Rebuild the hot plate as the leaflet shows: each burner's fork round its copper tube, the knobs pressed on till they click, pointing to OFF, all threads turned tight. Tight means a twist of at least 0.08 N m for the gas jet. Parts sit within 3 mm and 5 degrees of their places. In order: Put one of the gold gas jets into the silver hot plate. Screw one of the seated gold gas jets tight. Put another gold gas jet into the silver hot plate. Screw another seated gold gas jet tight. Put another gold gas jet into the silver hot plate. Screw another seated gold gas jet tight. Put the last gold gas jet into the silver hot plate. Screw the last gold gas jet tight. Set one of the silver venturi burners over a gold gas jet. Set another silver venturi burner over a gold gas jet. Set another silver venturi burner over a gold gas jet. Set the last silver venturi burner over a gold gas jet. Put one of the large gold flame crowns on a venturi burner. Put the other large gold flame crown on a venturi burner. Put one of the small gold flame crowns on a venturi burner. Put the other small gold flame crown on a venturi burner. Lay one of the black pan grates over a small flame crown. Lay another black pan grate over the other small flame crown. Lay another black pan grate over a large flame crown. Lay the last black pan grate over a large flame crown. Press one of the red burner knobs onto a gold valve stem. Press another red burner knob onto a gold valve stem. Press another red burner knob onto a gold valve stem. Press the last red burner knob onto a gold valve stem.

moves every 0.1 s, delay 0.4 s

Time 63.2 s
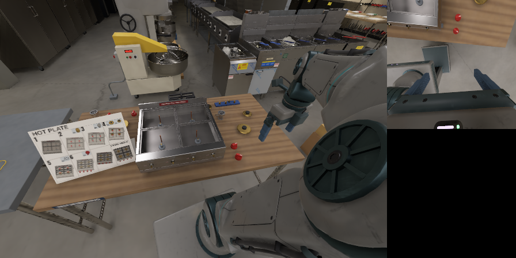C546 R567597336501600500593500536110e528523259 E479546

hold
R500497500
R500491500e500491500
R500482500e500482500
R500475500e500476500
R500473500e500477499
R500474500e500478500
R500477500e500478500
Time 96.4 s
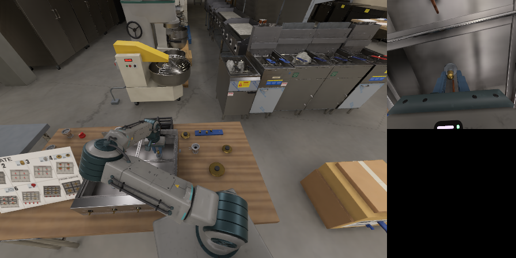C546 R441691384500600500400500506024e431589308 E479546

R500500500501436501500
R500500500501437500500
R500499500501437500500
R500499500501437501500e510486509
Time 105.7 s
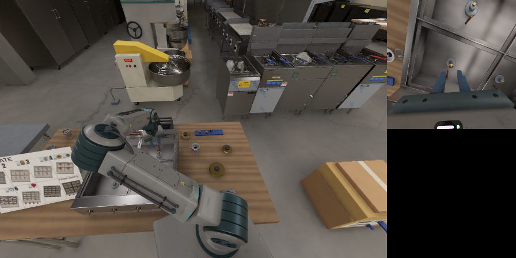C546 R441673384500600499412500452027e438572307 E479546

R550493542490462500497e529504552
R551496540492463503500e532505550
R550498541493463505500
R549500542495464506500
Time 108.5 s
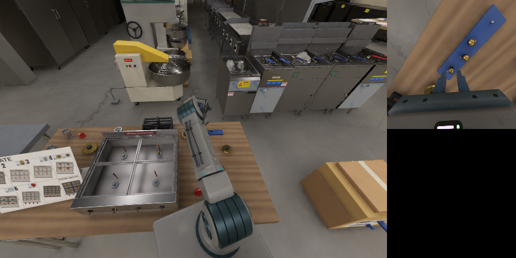C546 R510705441500600500574500433024e493601368 E479546

R500500500
R500500500500500500475
hold
hold
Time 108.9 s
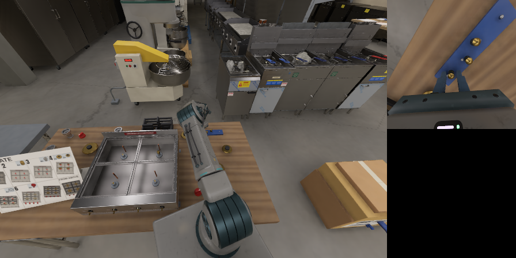C546 R509709442500600500574500433024e492604368 E479546

R500500500
hold
hold
R500481500500498500500
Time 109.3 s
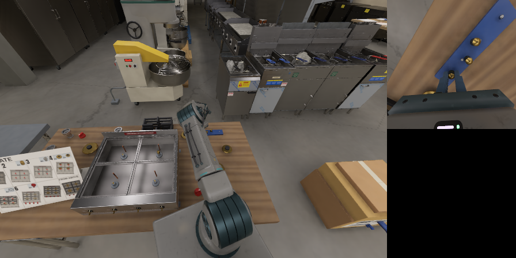C546 R509709442500600500574500433015e492604368 E479546

R500461500500495500500
R500441501501489500500
R500437498500484500500
R497439494500477500500
R493447487499471500500
R488460481500467500500
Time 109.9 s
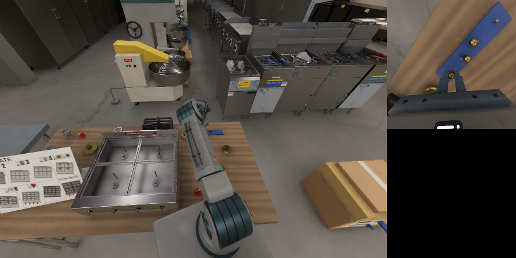C546 R509700442500600500577500436015e491595366 E479546

R486472478500465500500e493466481
R484482475500464500500
R484486474500464499500
R483488473500464499500
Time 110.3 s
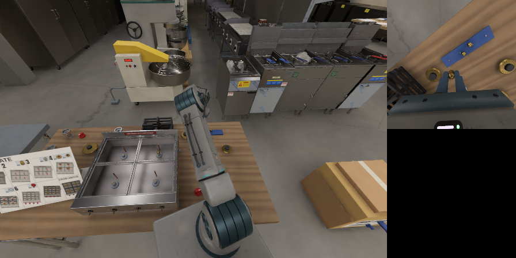C546 R508676439500600500594500466015e491576360 E479546

R483491472500464500500
R483493472500464500500
R483494472500465500500
R482494472500465500500
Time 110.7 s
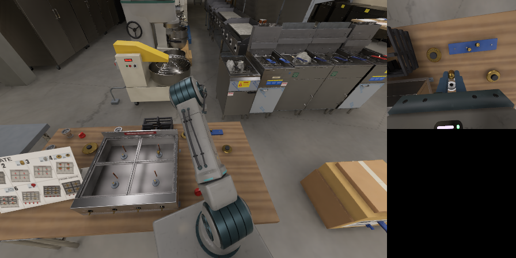C546 R501669429500600501599500515015e489564352 E479546

R482494472500464500500
R483495472500464499500
R483497472500464499500
R482498472500464500500
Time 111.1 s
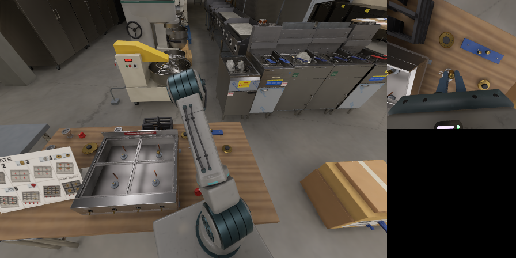C546 R494666418500600501580500561015e490554345 E479546

R483498472500464500500e502486485
R483498471500465500500
R482498470500465500500
R482499471500464500500
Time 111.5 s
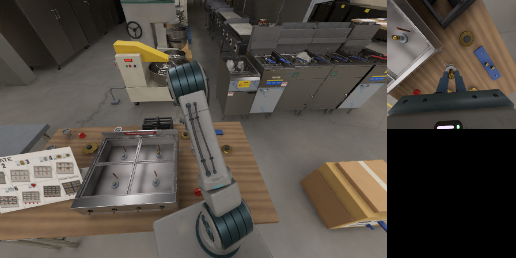C546 R487665406500600501540499592015e492547339 E479546

R483499471500464500500
R482500471500464500500
R482500471500465500500
R482500472500465500500
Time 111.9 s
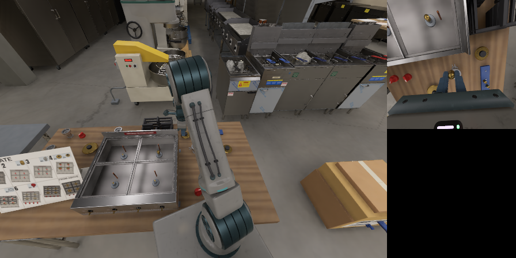C546 R480664395500600501491499600015e493542333 E479546

R482500471500464500500
R482500471500464500500
R483500471500464499500
R483501471500464500500
